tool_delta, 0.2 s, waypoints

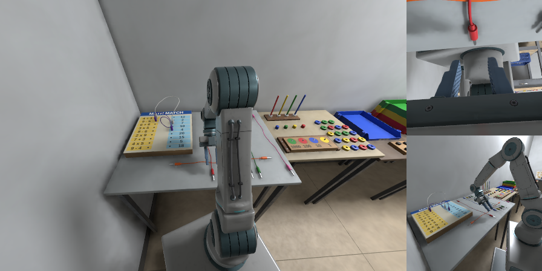R 42 519 377, 6 67 -74, 100 -1 7, 36. Base. Head -23 43. Camera 587, 0 68 73, 100 0 0

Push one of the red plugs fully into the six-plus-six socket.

R501501506500500500500
